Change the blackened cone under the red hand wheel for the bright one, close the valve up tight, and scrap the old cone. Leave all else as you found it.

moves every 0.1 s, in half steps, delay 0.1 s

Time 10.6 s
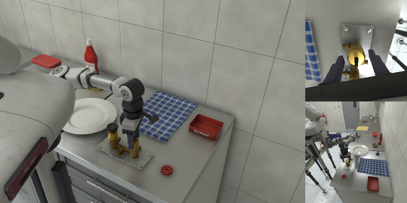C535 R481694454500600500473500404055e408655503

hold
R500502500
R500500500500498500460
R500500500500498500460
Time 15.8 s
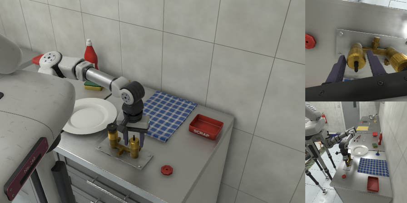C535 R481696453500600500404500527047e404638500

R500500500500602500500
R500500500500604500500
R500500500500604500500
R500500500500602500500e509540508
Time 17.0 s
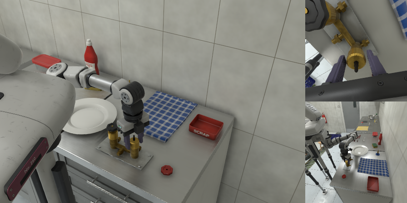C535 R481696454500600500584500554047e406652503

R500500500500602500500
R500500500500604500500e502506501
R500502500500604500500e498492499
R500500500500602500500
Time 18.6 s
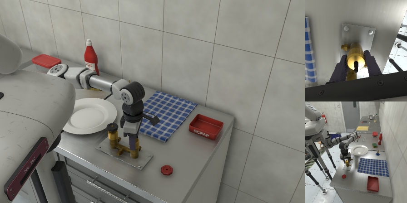C535 R481696454500600500489500401037e406652503

R500496500500398500500
R500496500500396500500
R500496500500396500500
R500496500500398500500
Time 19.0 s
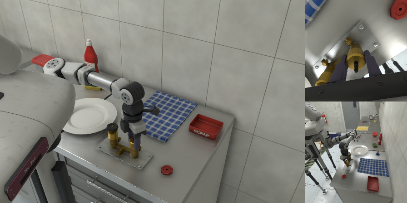C535 R481696454500600500559500419037e404644501

R500496500500398500500
R500496500500396500500
R500496500500396500500e498486496
R500496500500396500500
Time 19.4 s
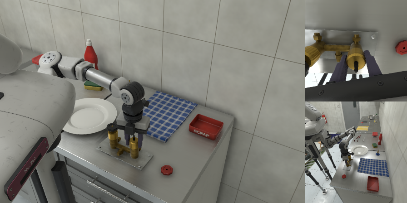C535 R481696454500600500598500482037e403636499

R500496500500398500500e500500500
R500496500500398500500e502504501
R500496500500396500500e502510504
R500496500500396500500e502504501
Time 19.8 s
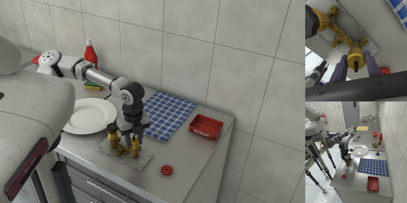C535 R481696454500600500583500555037e403636499

R500496500500396500500e498494499
R500496500500396500500e500500500
R500496500498396499500
R500496500498398499500e499504502
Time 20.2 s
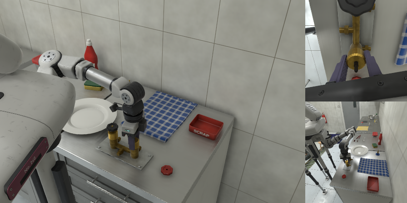C535 R481696454500600501521499598037e403636499

R498496499500398500500e502502501
R500496500500396500500e502504501
R498496499500396500500e500500500
R498496499500396500500e500492497
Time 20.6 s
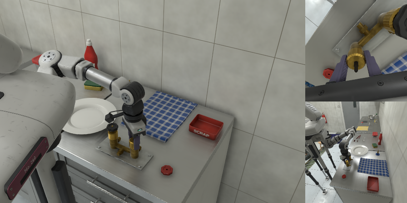C535 R481696454500600501448500585037e403636499

R498496499500398500500e500500500
R498496499500398500500
R498496499498396499500e501502498
R498496499500402500500e500506503
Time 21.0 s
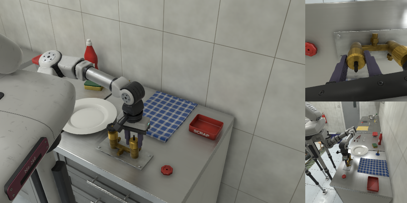C535 R481696454500600501403500526037e403635498

R500496500500440500500
R501496498498478499500
hold
hold
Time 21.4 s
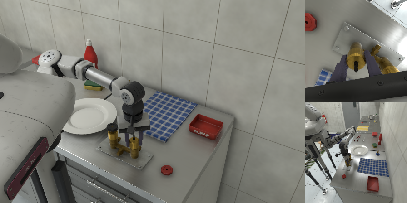C535 R481696454500600500402500480037e403635499

R498496499500502500510
R498496499500506500500
R500496500500520500500
R500496500500540500500
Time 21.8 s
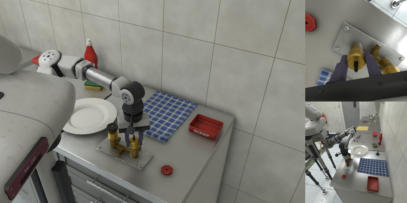C535 R481696454500600500401500483042e403635499

R500500500500568500500
R500502500500590500500
R500500500500600500500
R500500500500602500500e509544511
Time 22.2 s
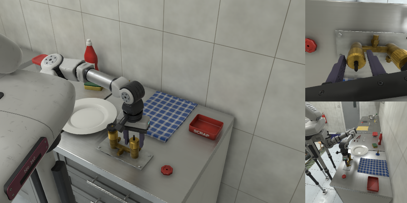C535 R481696454500600500407500536047e404640500

R500502500500604500500
R500502500500604500500
R500500500500602500500
R498500499500602500500e503512503
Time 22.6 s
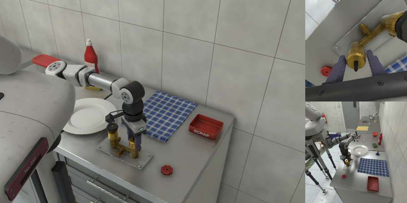C535 R481696454500600500458500591047e406649502

R500500500500604500500e500498500
R500500500501604498500
R500500500500602500500e500500500
R500500500500602500500e498494499
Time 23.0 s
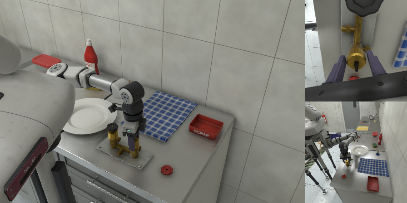C535 R481696453500600500532500595047e406651503

R500500500500602500500
R500500500500604500500e499502502
R502500501500604500500e497492500
R500500500501602498500
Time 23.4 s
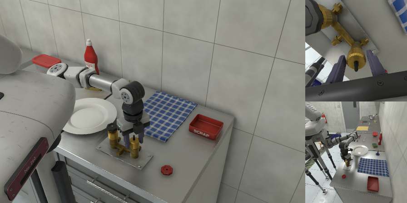C535 R481696454500600500589500546047e407651503

R500502500500602500500e497496500
R500502500500604500500e498494499
R500500500500604500500
R500500500500604500500e500500500
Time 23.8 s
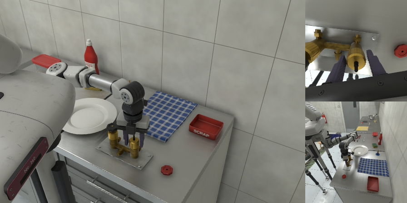C535 R481696453500600500596500472047e406650502

R500500500500602500500e498492499
R500500500500602500500
R500500500500604500500e500498500
R500500500500604500500e498492499
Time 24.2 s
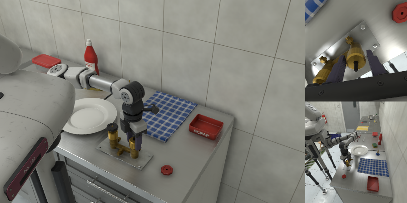C535 R481696453500600499550500413047e407652503

R500500500501602498500
R500500500500598500460
R500500500500568500460
R500500500500530500460
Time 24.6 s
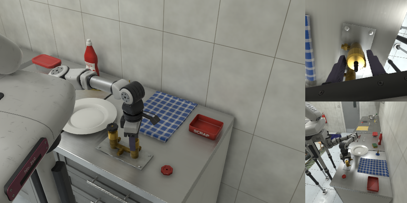C535 R481696454500600500480500402044e407654503

R500500500500486500462
R500500500500450500500
R500500500500422500500
R500498500500404500500
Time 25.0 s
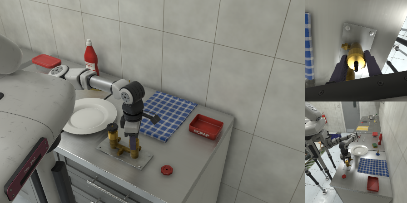C535 R481696454500600500497500400037e407654503

R500498500500398500500
R500498500500398500500
R500496500500398500500
R500496500500396500500
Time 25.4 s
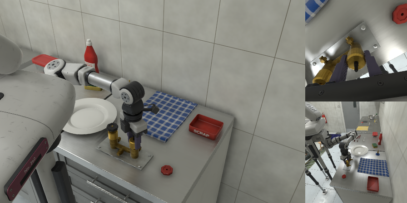C535 R481696454500600500566500425037e405647502

R500496500500396500500
R500496500500396500500
R500496500500396500500
R500496500500398500500e498486496
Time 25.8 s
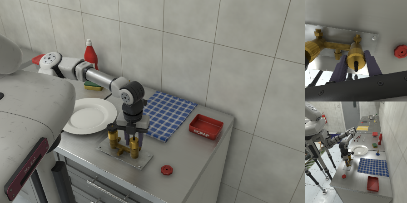C535 R481696454500600500600500492037e403638499

R500496500500398500500e498494499
R500496500500396500500e499500502
R500496500498396499500e501500498
R500496500498396499500e502506501
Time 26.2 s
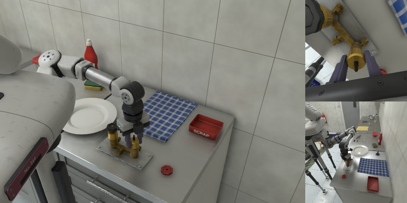C535 R481696454500600501577500563037e403635499

R500496500500396500500e502504501
R500496500500398500500e498496499
R500496500498398499500e500502500
R500496500500396500500e498492499
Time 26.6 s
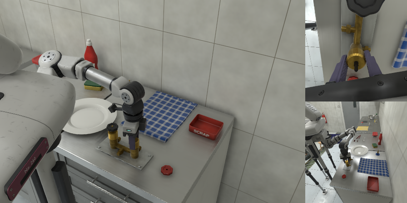C535 R481696454500600501513499599037e403636499

R500496500500396500500e502504501
R500496500498396499500e500498497
R500496500500396500500e500500500
R500496500500396500500e500500500
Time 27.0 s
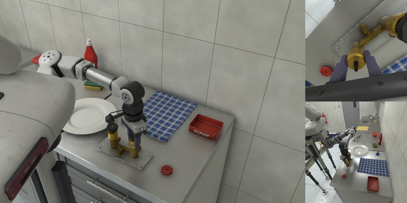C535 R481696454500600501440499580037e403636499

R500496500500398500500e498494499
R500496500500398500500e500500500
R500496500500396500500e497492497
R500496500500404500500e500506503
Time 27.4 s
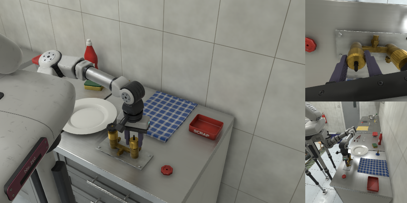C535 R481696454500600500401500516037e403636499

R500496500500440500500e502516507
R500496500500478500500
hold
hold
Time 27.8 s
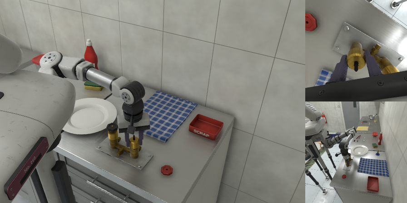C535 R481696454500600500402500480037e403637499

R500500500
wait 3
R500498500500502500510
R500498500500506500500
R500496500498520499500
R500498500500538500500
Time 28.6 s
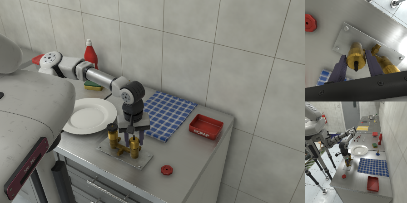C535 R481695454500600500401500484047e403637499

R500500500500566500500
R500500500500590500500
R500500500500600500500e509542511
R500502500500602500500
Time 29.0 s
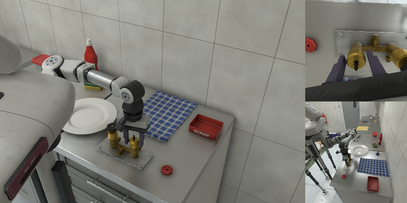C535 R481695454500600500407500536047e404642501

R500502500500604500500
R500500500500604500500
R498500499500604500500e502506501
R500500500500602500500e500498500
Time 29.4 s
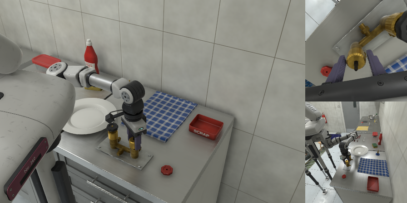C535 R481695453500600500458500591047e406650502

R500500500501602498500
R500500500500604500500e497496500
R500500500500604500500
R500500500500602500500
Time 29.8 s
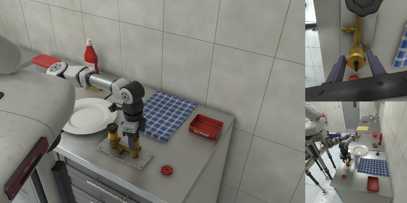C535 R481695454500600500532500595047e406650502

R500502500500602500500e497498500
R502500501500602500500e496488499
R500498500500604500500
R500500500500604500500e497496500
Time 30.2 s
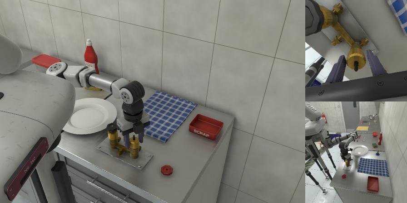C535 R481695454500600500589500546047e406650502

R500502500500602500500
R500500500500602500500e502506501
R501500498500604500500e494490500
R500500500500604500500
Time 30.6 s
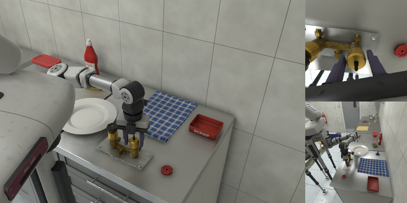C535 R481696454500600500596500472047e407651503

R498500499500604500500e502508501
R500502500500602500500e497496500
R502500501500602500500
R500500500500604500500e502506501
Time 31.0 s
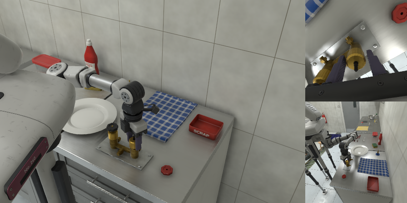C535 R481696454500600500550500413047e406651502

R500502500500604500500e497496500
R500500500500596500460e497494500
R500500500500568500460
R500500500500532500460
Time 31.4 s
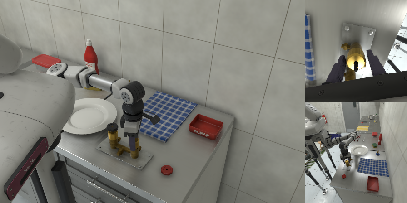C535 R481696453500600500480500402047e406651503

R500500500500486500460
R500498500500450500500
R500498500500422500500
R500498500500404500500
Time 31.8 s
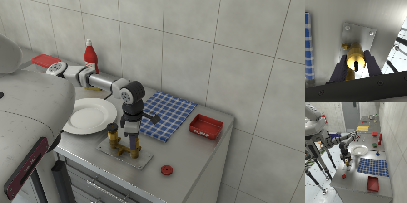C535 R481696454500600500497500400037e406650502

R500496500500398500500
R500496500500396500500
R500496500500396500500
R500496500500396500500
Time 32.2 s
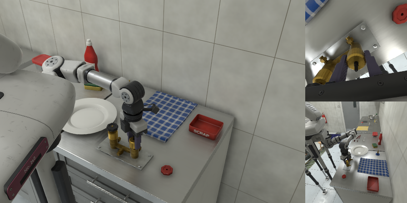C535 R481696454500600500566500425037e404643501

R500496500500398500500
R500496500500398500500e495480493
R500496500500396500500e500494497
R500496500500396500500e500492497
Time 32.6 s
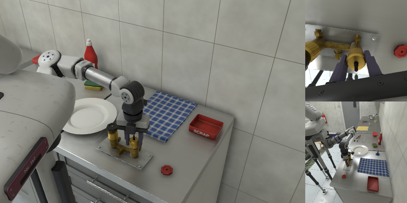C535 R481696454500600500600500492037e403636499

R500496500500396500500e503500500
R500496500500396500500e502502501
R500496500500398500500e503508503
R500496500500398500500
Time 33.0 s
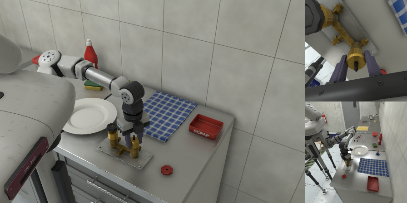C535 R481696454500600500577499563037e403636499

R500496500500396500500e499502502
R500496500500396500500e500500500
R500496500500396500500e502502501
R500496500500396500500e500500500
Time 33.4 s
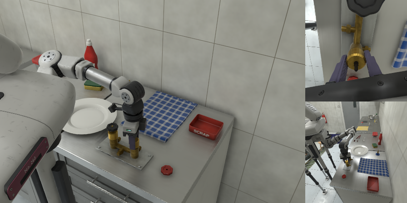C535 R481696454500600501512499599037e403636499

R500496500498398499500e497494497
R500496500498398499500e501500498
R500496500500396500500e498492499
R500496500500396500500e502504501
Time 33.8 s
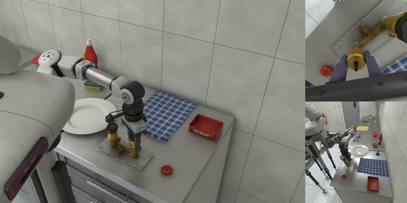C535 R481696454500600501440499580037e403635499

R500496500500396500500e498498499
R500496500500396500500e500500500
R500496500500396500500e497498500
R500496500500404500500
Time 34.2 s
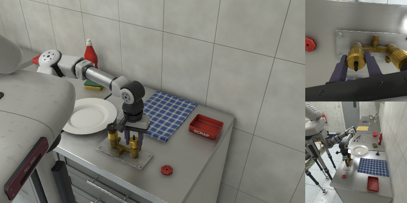C535 R481696454500600500401500516037e403635499

R500496500500440500500
R500496500498478499500
hold
hold
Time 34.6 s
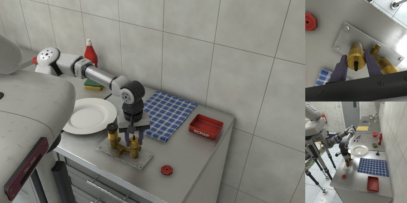C535 R481696454500600500402500480037e402633498

R500496500500502500510
R500496500500506500500
R500496500500520500500
R500496500500540500500
R498500499500566500500e505534512
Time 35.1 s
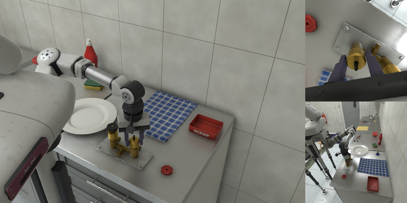C535 R481695454500600500401500486047e403633498

R498502499500590500500
R500502500500602500500
R500500500500604500500
R500500500500602500500
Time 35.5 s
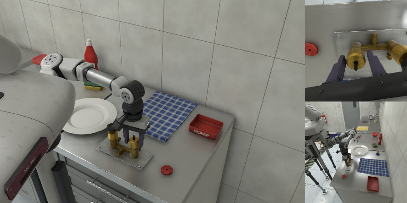C535 R481695454500600500411500545047e404641500

R500500500500602500500e511540509
R500500500500604500500
R500502500500604500500
R500502500500602500500e500500500
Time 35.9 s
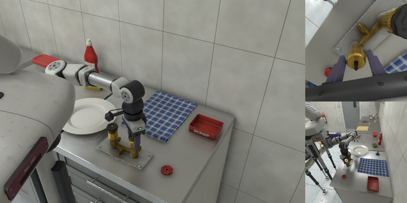C535 R481695454500600500467500594047e406649502

R500500500501602498500
R500498500501604498500e503506500
R500500500500604500500e498496499
R502500501500602500500
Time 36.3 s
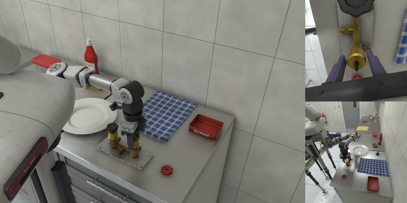C535 R480695453500600501541499591047e406651503

R500500500500602500500e502508501
R500502500500604500500e498494499
R500502500500604500500
R500500500500602500500e501496498
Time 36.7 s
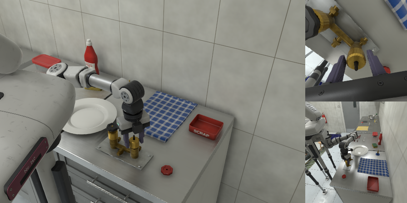C535 R481695454500600500593500537047e406650502

R500500500500602500500e498492499
R500500500500604500500
R498500499500604500500e503504500
R500500500500602500500e498492499
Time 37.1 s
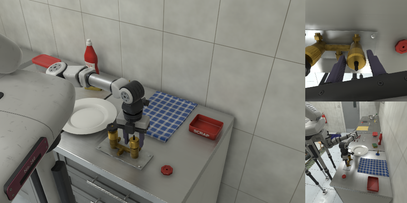C535 R481695453500600500593500463047e406651503

R500500500500602500500
R500500500500604500500e499502502
R500500500500604500500e498490499
R500500500501602498500
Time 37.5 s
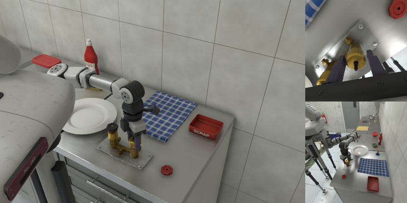C535 R481696453500600499541500409047e406651503

R500500500501598498460
R500502500500568500460
R500500500500532500460
R500498500500486500500
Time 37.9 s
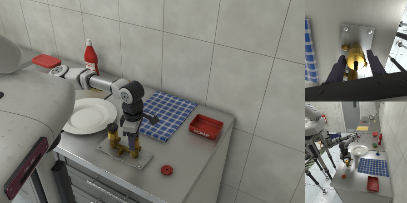C535 R481696454500600500476500403047e407654503

R500498500500450500461
R500498500500418500500
R500498500499400502500
R500496500499394502500
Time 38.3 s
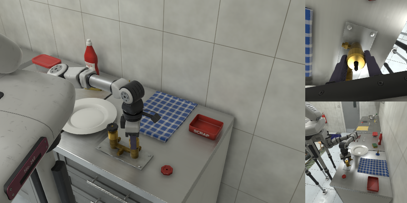C535 R481695454500600500507500400037e406651503

R500496500500392500500
R500496500500392500500
R500494500500392500500
R500494500500390500500
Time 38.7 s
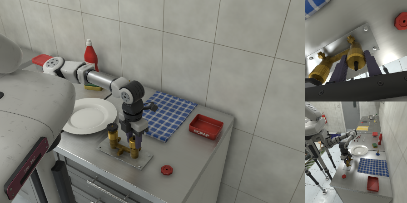C535 R481695454500600500576500435037e404643501

R500494500500390500500
R500494500500392500500e497482495
R500494500500392500500e497492497
R500494500500392500500e500506503
